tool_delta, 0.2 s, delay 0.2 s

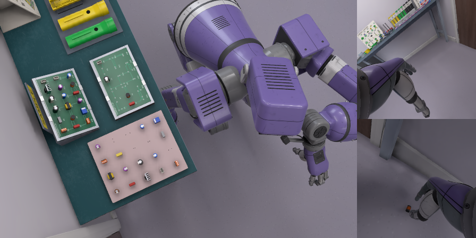R -141 2004 256, -4 100 -1, -97 -4 -26, 17, tips 15 24 124, 15 70 126, 6 44 74, -10 41 66. L 433 1305 119, 0 100 0, -43 0 90, 96, tips 15 12 123, 21 -106 124, 4 -106 125, -13 -107 122. Base. Camera 2048, 2 98 21, 100 -2 0

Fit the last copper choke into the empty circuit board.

R506499515500500500499t500500500i500500500m500500500r500500500 L500500500 B500500500
